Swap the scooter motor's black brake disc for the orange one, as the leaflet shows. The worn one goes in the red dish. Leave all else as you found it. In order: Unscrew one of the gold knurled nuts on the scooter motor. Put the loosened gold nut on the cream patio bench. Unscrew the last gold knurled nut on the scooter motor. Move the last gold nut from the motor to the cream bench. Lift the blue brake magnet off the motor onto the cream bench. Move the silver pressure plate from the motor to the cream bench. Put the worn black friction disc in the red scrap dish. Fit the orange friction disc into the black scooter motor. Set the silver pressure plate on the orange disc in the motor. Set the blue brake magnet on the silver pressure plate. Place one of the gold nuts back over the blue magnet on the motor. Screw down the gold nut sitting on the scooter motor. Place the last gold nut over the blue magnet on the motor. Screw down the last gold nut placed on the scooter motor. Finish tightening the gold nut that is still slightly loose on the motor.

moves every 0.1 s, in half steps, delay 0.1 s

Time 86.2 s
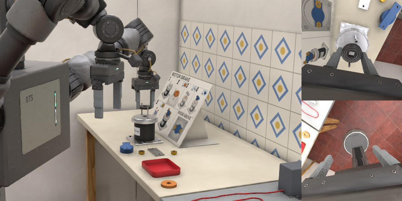C511 R473571556500600500467500406110e449492497 L497608768500600500406500465052e487527706

R501498438500504500500e482502447 L505432462500484500500
R501500464500502500500e490502469 L513468429498472500500
L517496401498462500500e559464405
L520522384500454502500e568478393
L519540380500450502500
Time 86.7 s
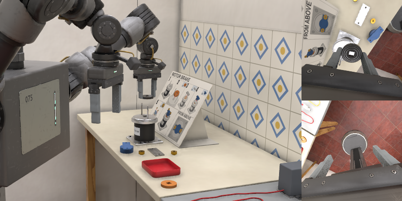C511 R473570548500600500465500406110e446493489 L500601747500600501420501439052e497516686

R500500500 L518548382500446500500
L516550385498444500500
L516550385498444500500
L516552383498442500500
L516550385500442500500e528512410
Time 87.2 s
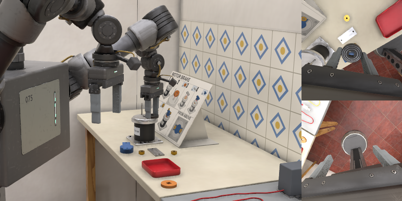C511 R473570548500600500465500406110e446493489 L505617712500600500467500405052e511519659

L518552386500442502500e524514410
L518554384500444500500
L518556388500446500500
L516562393498450500500
L515566401498454500500
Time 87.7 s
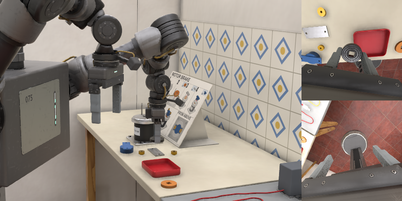C511 R473571548500600500465500406110e447493489 L510631685500600501513501401052e517526634

L510568423500460500500
L506560451500472500500
L502536476498484498500
hold
L498500500
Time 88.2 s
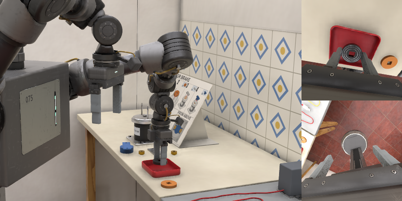C511 R474571548500600500465500406110e447493489 L511643673500600500535500406052e519537625

hold
hold
hold
L504520500
L508536499
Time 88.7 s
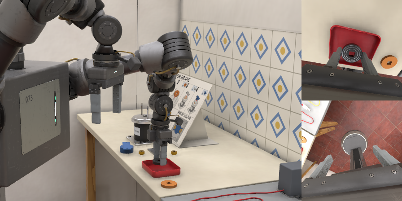C511 R473570548500600500465500406110e447493489 L511645673500600500535500406052e520538625

L506534500
L502522500
L500510500
hold
hold
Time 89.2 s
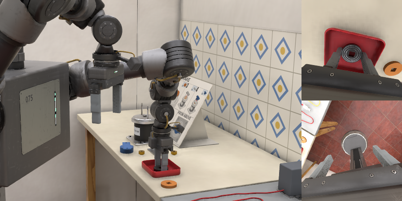C511 R473570548500600500465500406110e447493489 L512650673500600500535500406052e521543625

hold
hold
hold
L500500500500500500512
hold
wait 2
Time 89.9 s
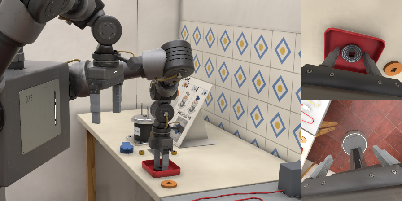C511 R473571548500600500465500406110e447493489 L512650673500600500535500406064e521543625

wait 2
L500478500
L500456498500502500508e487454491
L501440490500512500500e479440483
L502436476500526500500
L508448449500556500500
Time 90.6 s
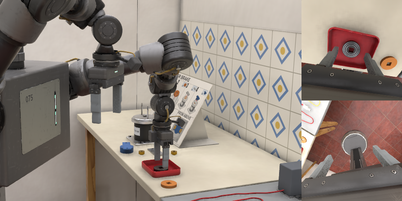C511 R473571548500600500465500406110e447493489 L513640671500600500529500404072e517532621

L512466423500584500500
L516488411500598502500
L515508409500602500500e468508414
L516528413500602500500e472522422
L514540419500598500500e477534427
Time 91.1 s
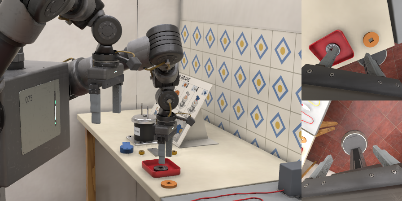C511 R473571548500600500465500406110e446493489 L516636650500600500449500414072e508532598

L510552439500576500500
L507556459498552500500
L503538480498526500500
hold
hold
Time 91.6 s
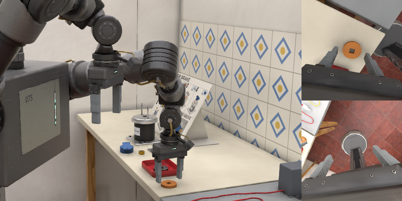C511 R474571548500600500465500406110e447493489 L518648638500600500413500451072e507541590

L498498500500500500500
L500502500
L500514500
L498524500
L498518500
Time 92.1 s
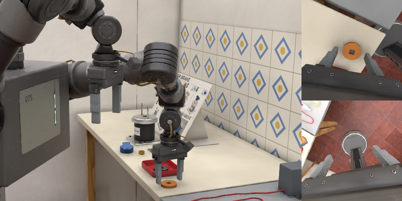C511 R473571548500600500465500406110e447493489 L518649638500600500413500451072e508544590

hold
hold
L500500500500500500469
L500500500
hold
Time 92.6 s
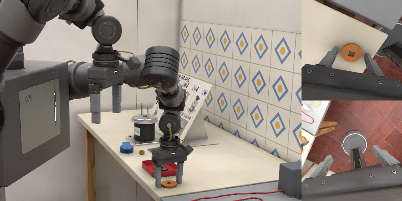C511 R473570548500600500465500406110e447493489 L518651638500600500413500451062e508544590

hold
hold
hold
L500466502500500500490
L499434510
L493424537500502500500
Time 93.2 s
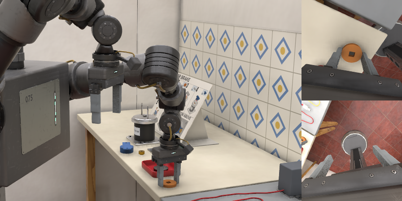C511 R474571548500600500465500406110e447493489 L518646638500600500413500451052e507539590

L487428567500504500500e508436558
L485434593500504500500e516436585
L484444609500504500500
L482448614500504502500
L480446614500504502500
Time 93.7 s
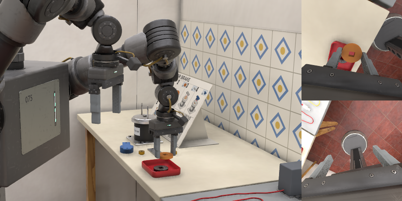C511 R474571548500600500465500406110e447493489 L514628660500600500411500454052e510523612

L480446616500504500500
L480448616502504500500e496458605
L482450616502504500500
L482450616500504500500
L480452618500506500500
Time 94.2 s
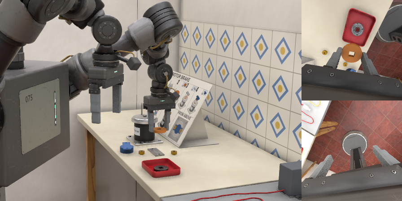C511 R473570548500600500465500406110e447493489 L509614691500600500410500457052e509512640

L480452618502506500500
L480454618502504500500
L480456618500504500500e463484599
L480462618500504500500e457488601
L481466622502504500500e453496604
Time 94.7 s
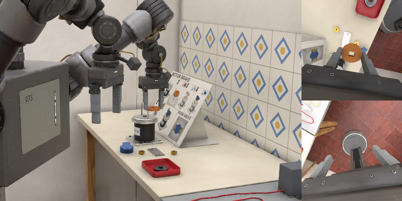C511 R473571548500600500465500406110e447493489 L504602724500600499408500462052e500508668

L481472624502504500500e450504606
L481480622502504500500e444512606
L481492624502504498500
L480508618502504498500
L485534591
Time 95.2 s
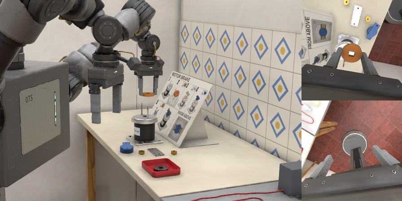C511 R473571548500600500465500406110e447493489 L499596757500600500406500465052e484513698

L492558559502502500500
L498580526
L502590506
L502578498
L500552498
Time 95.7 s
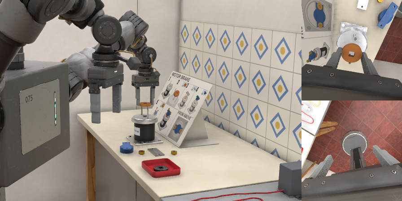C511 R474571548500600500465500406110e446493489 L497615768499600500406500467052e486528707

L498524498
hold
L500498498
hold
hold
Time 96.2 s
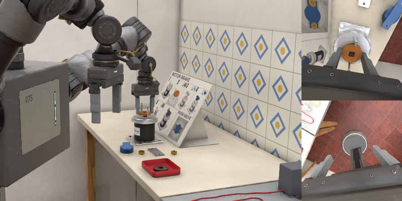C511 R473570548500600500465500406110e446493489 L497620768500600501406500467052e486529707

L500500500
L500500500
L500500500
L500500500
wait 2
L498502498
hold
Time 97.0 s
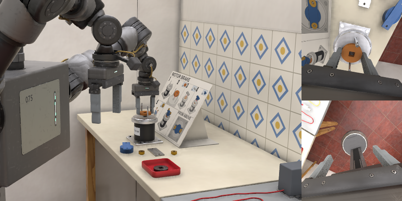C511 R473570548500600500465500406110e446493489 L497621768500600501406500467052e486530708

L498506498
L498510498
L500512500
L500510500
L500506500
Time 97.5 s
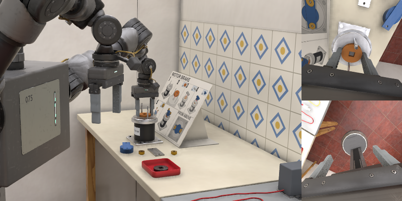C511 R473570548500600500465500406110e446493489 L497623768500600500406500467052e487531708

hold
hold
hold
L500502500500500500514
hold
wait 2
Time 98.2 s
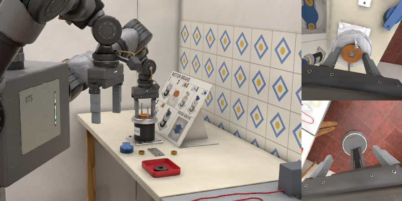C511 R473571548500600500465500406110e446493489 L497624768500600500406500467066e487531708

hold
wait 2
L500478500
L500454500
L500426498e477452494
L500410496498498500540
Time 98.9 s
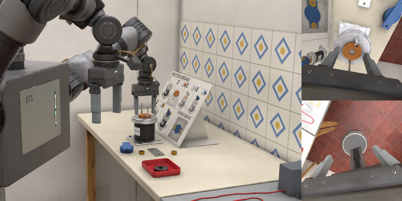C511 R474571548500600500465500406110e447493489 L497617769500600501406500467066e485526707

L503416484500490500540
L508438465500478500540
L521462432500460500530
L531484402500442500500
L534508387500430500500
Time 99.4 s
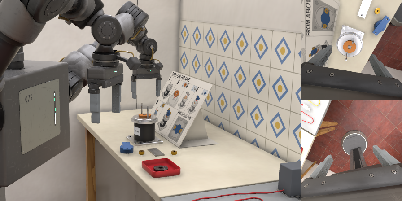C511 R473570548500600500465500406110e447493489 L500600758500600500416501446110e488511692

L532532389498426500500
L527562404498422500500
L522586422500420500500e533510461
L516602445500420502500
L511612459498422500500
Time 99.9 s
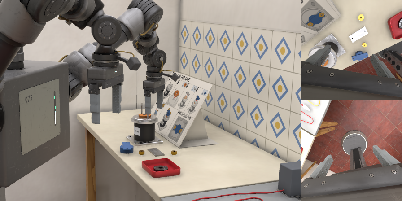C511 R473570548500600500465500406110e447493489 L507615732500600501473501404110e498512678

L506616473500426500500
L503616484500432500500
L502598494500452498500e513558539
L502578498500470498500e506548534
L500542498500486500500
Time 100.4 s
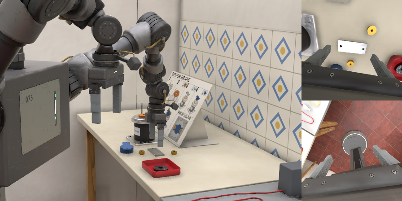C511 R474570548500600500465500406110e447493489 L509645727500600500531500405110e504528687

L498510498502496500500
L500498498
hold
hold
L500510500
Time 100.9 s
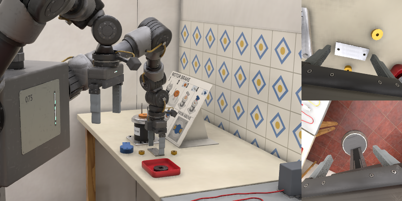C511 R473571548500600500465500406110e447493489 L509648727500600501535501406110e504529687

L500518500
L500514500
hold
L500500498
L500500498500498500470
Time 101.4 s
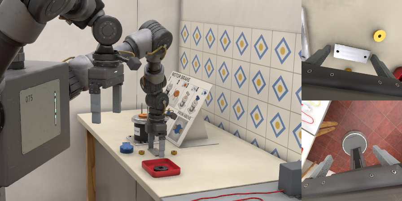C511 R473571548500600500465500406110e447493489 L509651727500600501535501406110e505531688

hold
L500498500
hold
hold
hold
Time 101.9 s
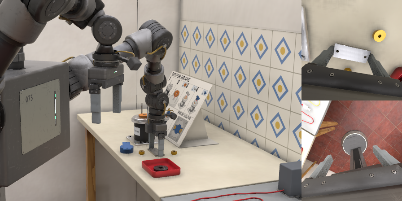C511 R473571548500600500465500406110e447493489 L509651727500600500535501406091e505531688

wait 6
L498466500
L498434500
L498402504
L495384510e464420475
L493376521e455420481
